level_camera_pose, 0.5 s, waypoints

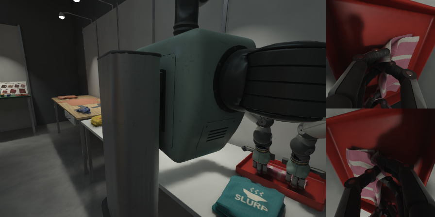R 629 491 643, 29 92 27, -68 39 -62, 3, tips 0 -8 144, 23 1 144, 0 13 146, -23 -2 145. L 536 492 747, 29 92 26, 69 -39 61, 1, tips 0 6 142, 23 8 142, 0 -13 147, -23 3 144. Base. Camera 533, 0 22 98, 100 -1 0
R657623411529592527432539438003t500500500i500500500m500500500r500500500 L634623437529592526569461561001t500500500i500500500m500500500r500500500 B500500500

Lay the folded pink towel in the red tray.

R656624410528592526431538438000t500518490i500495497m500487495r500492496 L633625436529592526569461561000t500485492i500502498m500514495r500507496
